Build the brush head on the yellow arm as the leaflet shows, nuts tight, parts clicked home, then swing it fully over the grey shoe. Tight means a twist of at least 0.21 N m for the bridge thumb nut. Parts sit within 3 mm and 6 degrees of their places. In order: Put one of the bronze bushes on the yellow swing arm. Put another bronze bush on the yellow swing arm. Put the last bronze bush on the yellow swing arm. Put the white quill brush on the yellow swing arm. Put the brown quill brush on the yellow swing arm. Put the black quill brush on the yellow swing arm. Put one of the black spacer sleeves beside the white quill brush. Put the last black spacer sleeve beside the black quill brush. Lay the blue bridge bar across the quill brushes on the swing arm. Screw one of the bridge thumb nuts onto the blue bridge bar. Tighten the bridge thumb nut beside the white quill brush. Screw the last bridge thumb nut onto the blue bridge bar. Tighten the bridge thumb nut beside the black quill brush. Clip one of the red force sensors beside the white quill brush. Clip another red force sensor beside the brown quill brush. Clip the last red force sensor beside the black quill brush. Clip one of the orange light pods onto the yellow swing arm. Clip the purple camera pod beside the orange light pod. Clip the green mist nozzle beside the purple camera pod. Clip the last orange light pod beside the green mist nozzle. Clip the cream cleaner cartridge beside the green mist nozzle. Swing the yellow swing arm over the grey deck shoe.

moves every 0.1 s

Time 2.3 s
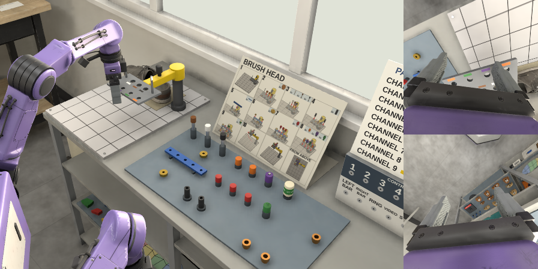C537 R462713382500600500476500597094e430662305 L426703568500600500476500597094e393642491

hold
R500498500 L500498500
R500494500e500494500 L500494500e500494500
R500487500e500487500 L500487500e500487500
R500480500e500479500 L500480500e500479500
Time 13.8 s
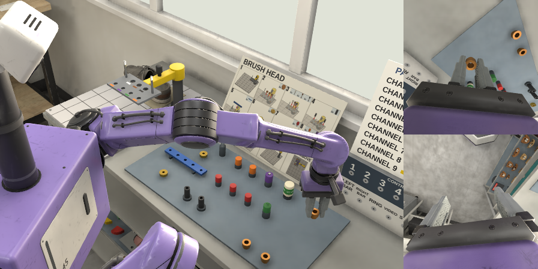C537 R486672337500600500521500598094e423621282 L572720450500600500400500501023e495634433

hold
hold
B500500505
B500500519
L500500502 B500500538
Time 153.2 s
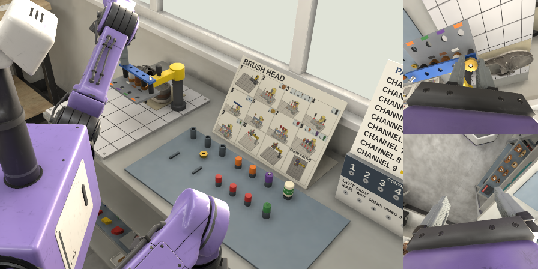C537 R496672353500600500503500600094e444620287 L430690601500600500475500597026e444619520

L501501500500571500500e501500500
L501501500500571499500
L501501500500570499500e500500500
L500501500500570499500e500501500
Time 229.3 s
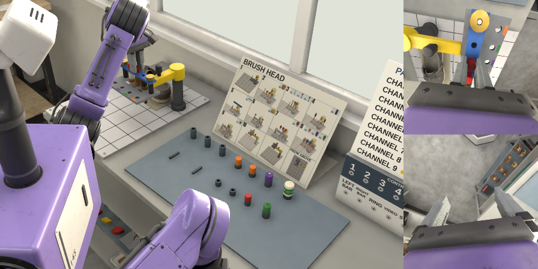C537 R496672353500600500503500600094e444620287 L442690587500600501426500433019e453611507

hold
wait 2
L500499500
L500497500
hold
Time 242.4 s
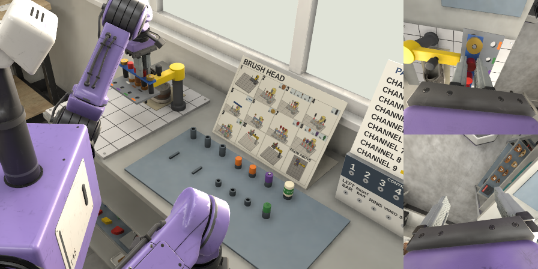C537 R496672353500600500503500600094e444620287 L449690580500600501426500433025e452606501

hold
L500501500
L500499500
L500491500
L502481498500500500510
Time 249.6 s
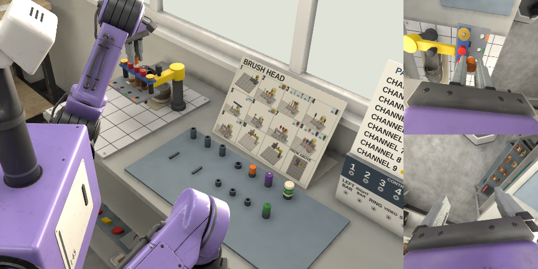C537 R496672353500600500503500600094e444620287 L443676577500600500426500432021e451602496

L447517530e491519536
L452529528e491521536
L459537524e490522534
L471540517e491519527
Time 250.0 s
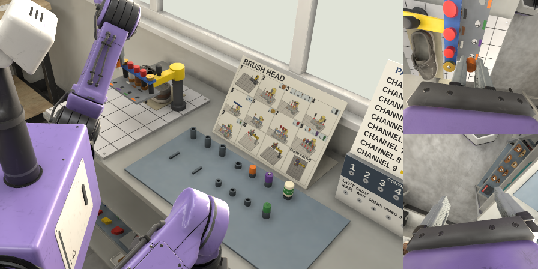C537 R496672353500600500503500600094e444620287 L425687588500600499426500432021e447609509

L482539510e495516519
L492531504
L498523501
L500512500
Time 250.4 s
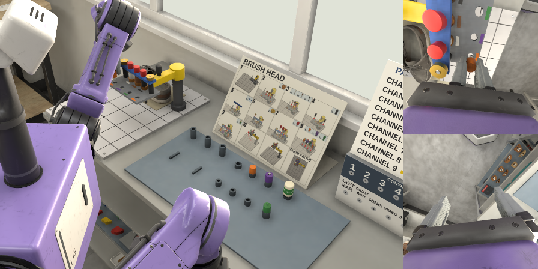C537 R496672353500600500503500600094e444620287 L421697590500600500426500432021e446614514

hold
hold
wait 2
L500501500
L501503500
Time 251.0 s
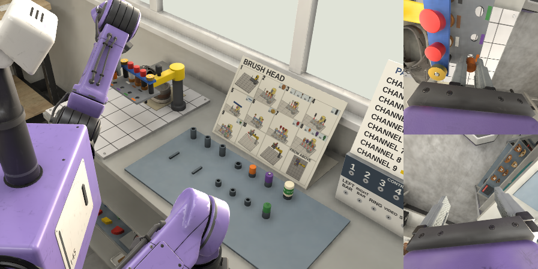C537 R496672353500600500503500600094e444620287 L421698590500600500426500432021e446614515

L501505500
L500506499
L500507499
L500507500
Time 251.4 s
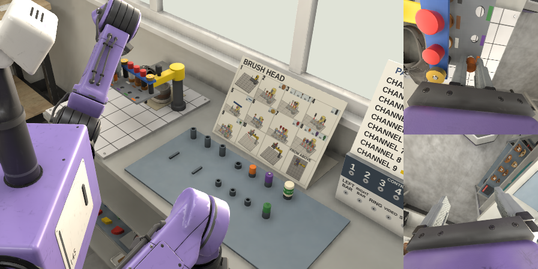C537 R496672353500600500503500600094e444620287 L422700590500600500426500432021e446615515

L500506500
L500506500
L500506500
L500506500
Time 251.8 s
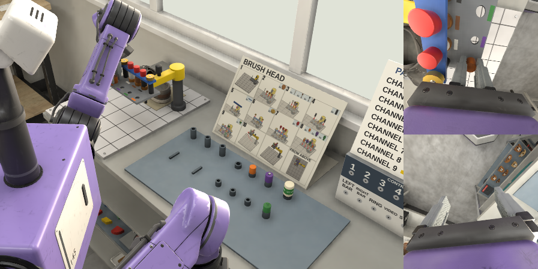C537 R496672353500600500503500600094e444620287 L422702590500600500426500432021e446616516

L500506500
L500508500
L500511500
L500513500
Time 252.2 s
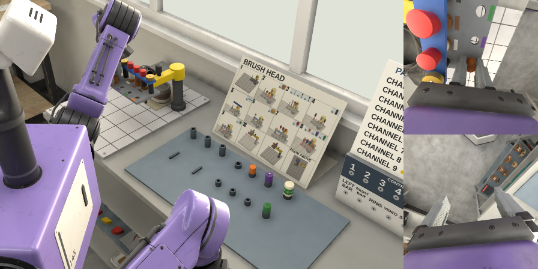C537 R496672352500600500503500600094e444620287 L422703590500600501426501433021e446616516

L500515500
L500517500
L500502502499500500500
L500502501
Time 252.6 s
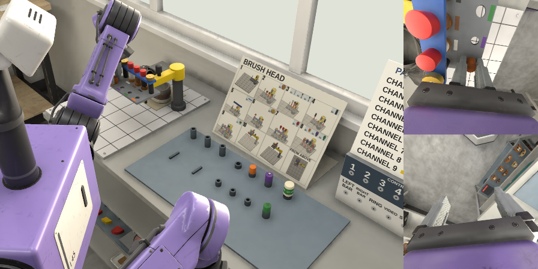C537 R496672352500600500503500600094e444620287 L422703590500600502426501433021e446616516

hold
hold
hold
hold
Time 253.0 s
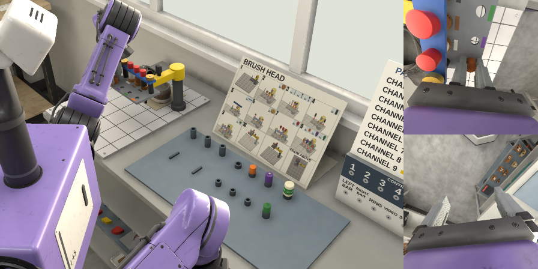C537 R496672353500600500503500600094e444620287 L422703590500600501426500433021e446616516

L500499500
L500497499
hold
hold
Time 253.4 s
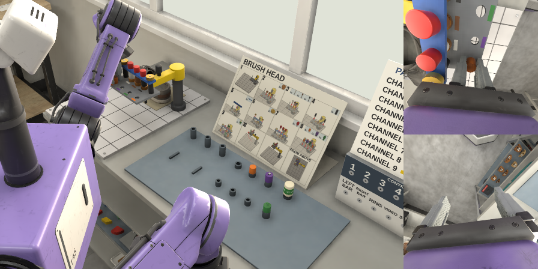C537 R496672353500600500503500600094e444620287 L422703590500600501426500433021e446616516

hold
L499499499
L500500500499500499513
hold
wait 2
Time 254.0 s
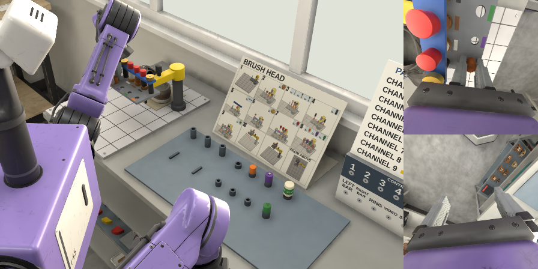C537 R496672353500600500503500600094e444620287 L422703590500600500426500433021e446616516

hold
hold
L499501499
L499501499
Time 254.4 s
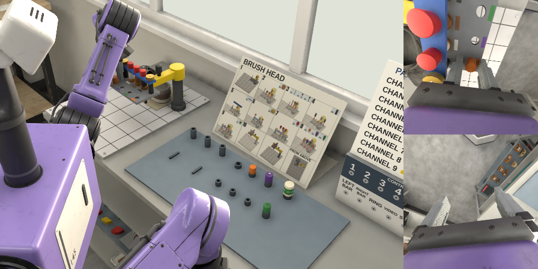C537 R496672353500600500503500600094e444620287 L422703590500600500426500433034e446616516

L500499499
L500490500
L500479500
L500464500
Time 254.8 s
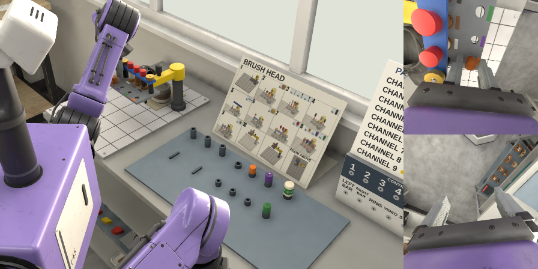C537 R496672353500600500503500600094e444620287 L422700590500600500426500433034e446615515

L501454499500500500512e507491488
L505453496e511491486
L513458492
L527470483
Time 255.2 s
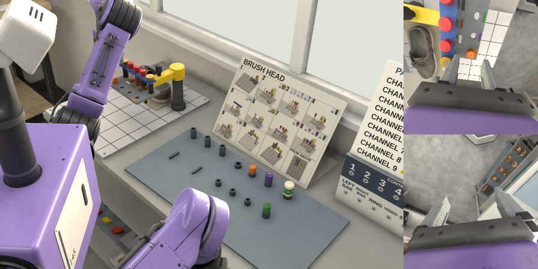C537 R496672353500600500503500600094e444620287 L423684589500600500426500433046e448611511

L540480475
L550491469
L555500467e530494463
L556507466
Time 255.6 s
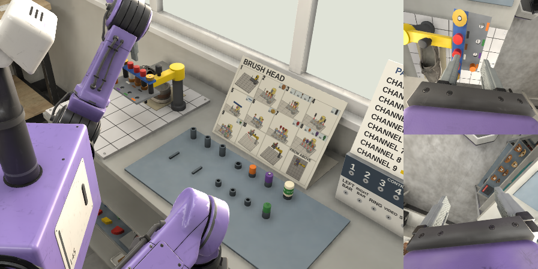C537 R496672353500600500503500600094e444620287 L439679579500600501426501433046e456607499

L556511466
L555514466
L554517466e524504467
L553521467500499500500
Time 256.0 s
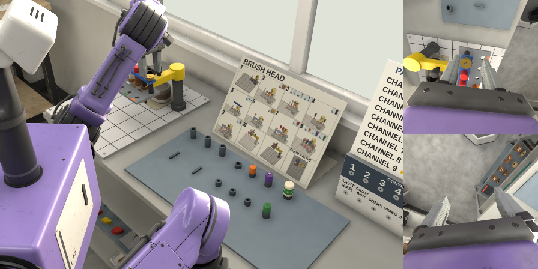C537 R496672353500600500503500600094e444620287 L456683569500600500426500433046e466607486

L552525468
L552527469
L551527469e518511476
L551527469e518513477
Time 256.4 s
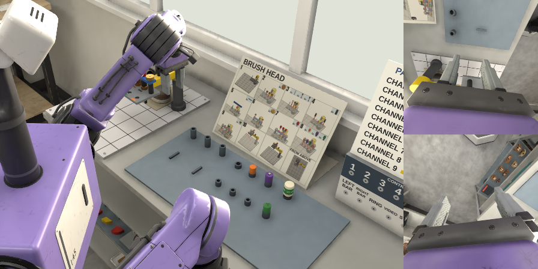C537 R496672353500600500503500600094e444620287 L477693556500600501427500432046e473610477

L551527468e517514478
L551527468e515514480
L551527468e514515481
L551527469e514516483
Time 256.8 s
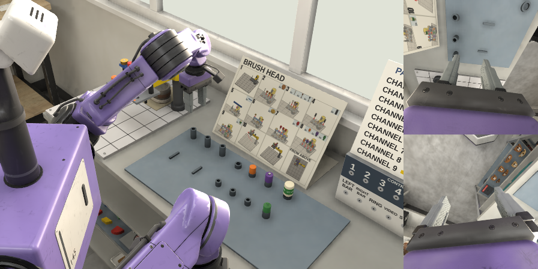C537 R496672353500600500503500600094e444620287 L493702547499600500427500432046e479616469

L551527469e514518484
L551527469e514519486
L551527469e513520487
L551527469e513521489
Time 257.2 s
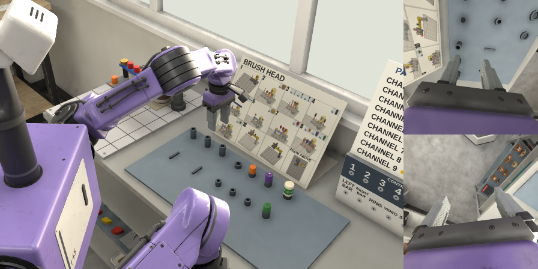C537 R496672353500600500503500600094e444620287 L513712534499600500427500432046e484622464

L551527469e513523491
L550527469e512524492
L549526470e512525494
L545524472e510523496
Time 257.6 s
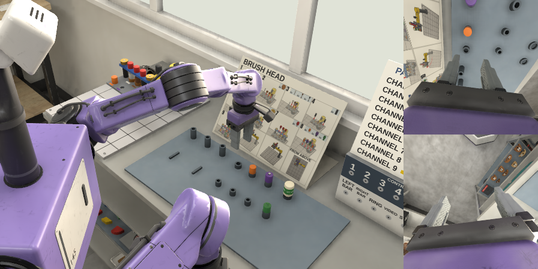C537 R496672353500600500503500600094e444620287 L531722523499600500427500432046e489631461

L539520476e509521498
L530516482e506517500
L521511488e504513500
L512506494e502507501
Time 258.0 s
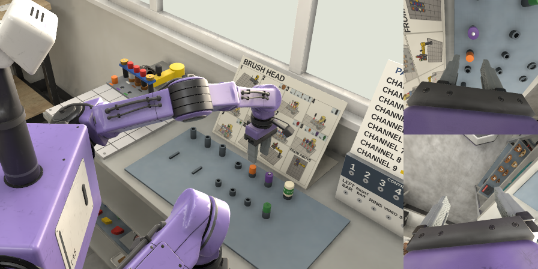C537 R496672353500600500503500600094e444620287 L542728517499600500427500432046e491638460

Le501503500
hold
hold
hold
L504505495
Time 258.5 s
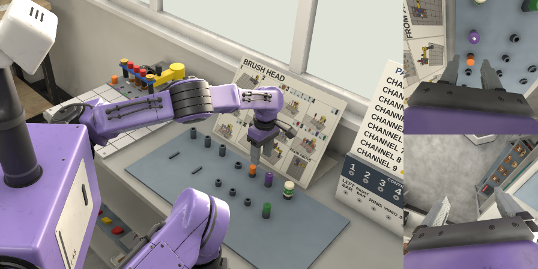C537 R496672353500600500503500600094e444620287 L544729516500600500427500432046e492639460

L509510490
L514517484
L516521483
L514525484
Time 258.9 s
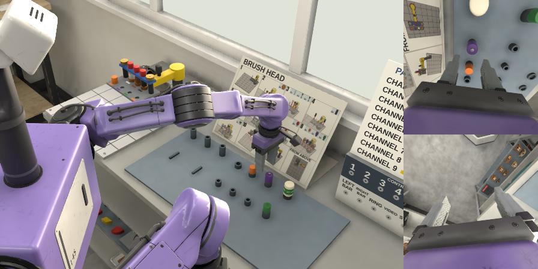C537 R496672353500600500503500600094e444620287 L548734511500600500427500432046e493642460

L511525489
L506521494
L502515498
L501508499
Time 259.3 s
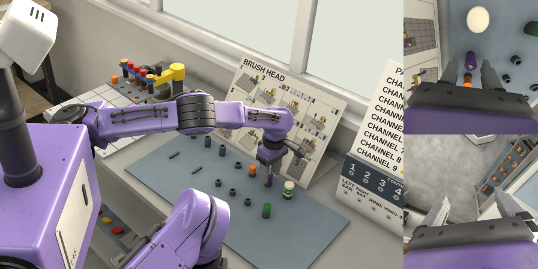C537 R496672353500600500503500600094e444620287 L551742508500600500427500432046e494648460

L500504500
hold
hold
L499500500499500500460
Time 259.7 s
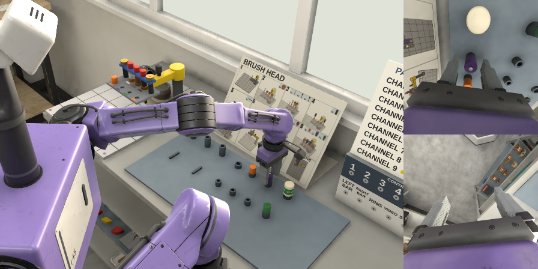C537 R496672353500600500503500600094e444620287 L551743508500600500427500432046e494648461

L499500500499500500460
L500500500500500500460
L500500500500500500490
L500500500500500500490
L500500500500500500490
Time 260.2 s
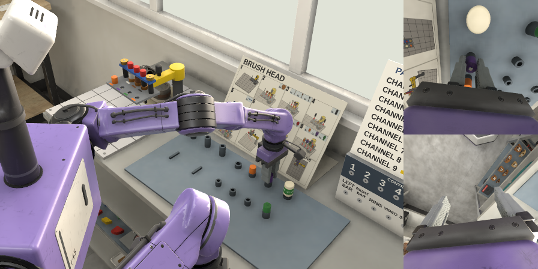C537 R496672353500600500503500600094e444620287 L551743508500600500427500432024e494648461

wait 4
L500487500e499495495
L498474500
L493461504
L484456509
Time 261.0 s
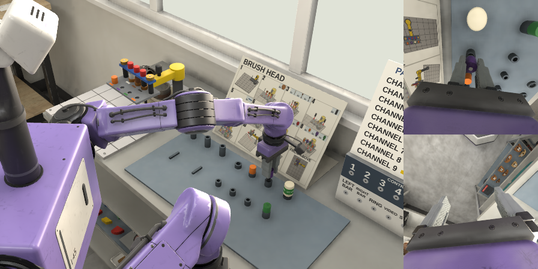C537 R497672353500600500503500600094e444620287 L550736508500600500427500432024e493644459

L472455517
L462458523
L454463528e486467497
L450467530e486471499
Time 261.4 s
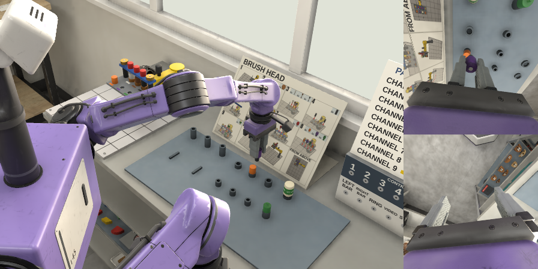C537 R496672353500600500503500600094e444620287 L539721516501600500427501432024e489631457

L449469530e486473502
L448470531e486474505
L448471531e486476507
L447472532e486478509
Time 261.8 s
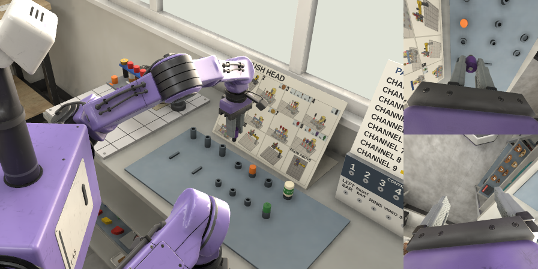C537 R496672353500600500503500600094e444620287 L521710526501600500427500432024e484622459

L448472532e486479511
L448471532e485480513
L448471531e485481514
L448472531e485482516
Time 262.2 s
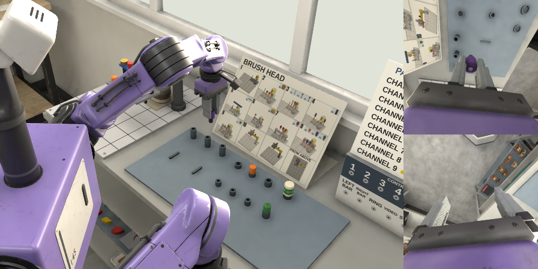C537 R496672353500600500503500600094e444620287 L503700537501600500427500432024e478614463

L448472531e485484517
L448472531e485485519
L448472531e484486520
L448472532e484487522
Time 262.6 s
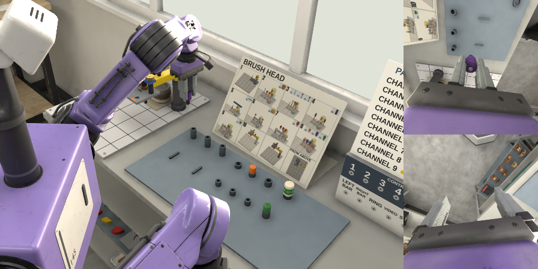C537 R496672353500600500503500600094e444620287 L485690548501600500427500432024e473608469

L447473532e483488524
L447474532e482490525
L447477532e481491527
L446479532e480493529
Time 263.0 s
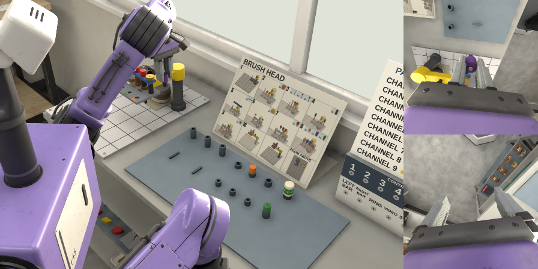C537 R496672353500600500503500600094e444620287 L466680559500600500427500432024e466604478

L445483533e479495532
L444488534e479498534
L445499534e479502536
L447510533e480505538
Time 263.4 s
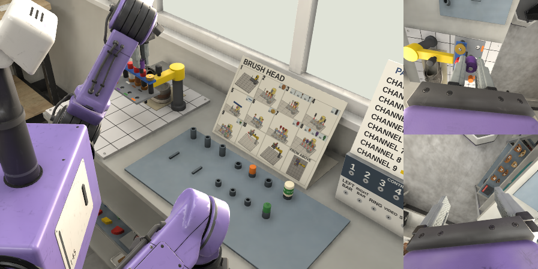C537 R496672353500600500503500600094e444620287 L446676571500600499427500432024e458603490

L452525529e483510537
L460536525501501500500e487514535
L471542518
L481540512
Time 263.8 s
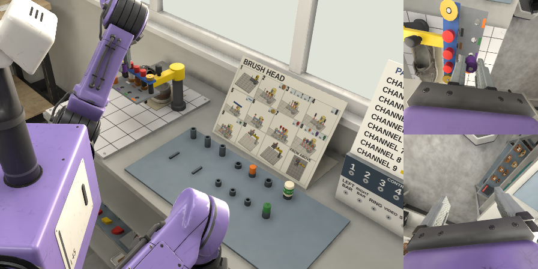C537 R496672353500600500503500600094e444620287 L431687580501600499426500433024e452607503

L490532506
L497523502
L500512500
hold
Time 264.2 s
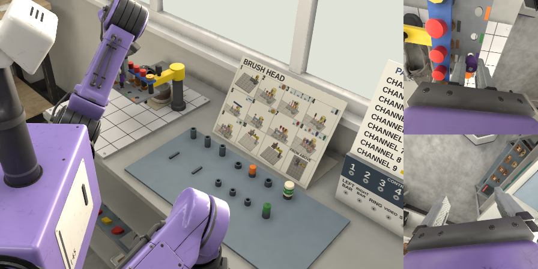C537 R496672353500600500503500600094e444620287 L429696582500600500426500433024e452610507

L500501500
hold
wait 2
L500502500
L500503500
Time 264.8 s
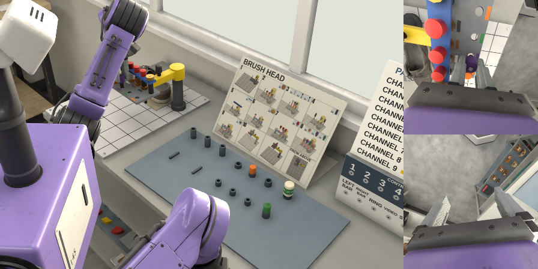C537 R496672353500600500503500600094e444620287 L429696582501600500426500433024e452611508

L500505500
L500506500
L500507500
L500507500
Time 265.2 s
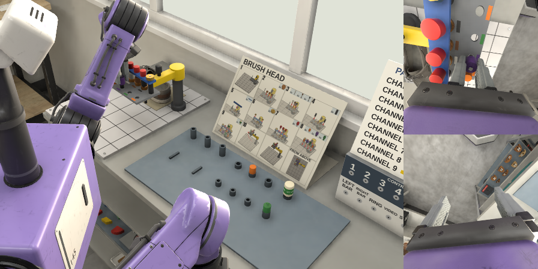C537 R496672353500600500503500600094e444620287 L429699582501600500426500433024e452611508

L500507500
L500506500
L500506500
L500506500
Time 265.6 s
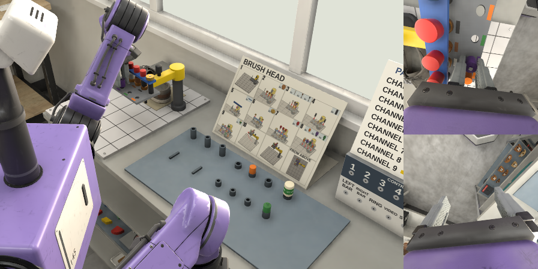C537 R496672353500600500503500600094e444620287 L429701582501600500426500433024e452612509

L500506499
L500507499
L500507500
L500509500
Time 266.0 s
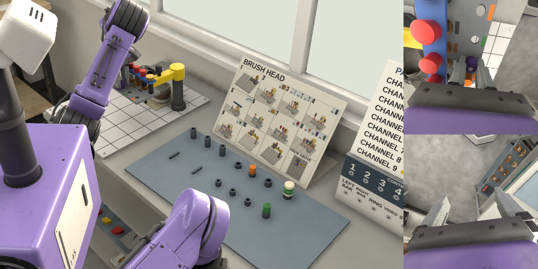C537 R496672353500600500503500600094e444620287 L429702582500600501426501433024e452612509

L500511500
L500513500
L500515500
L500502502500500500500
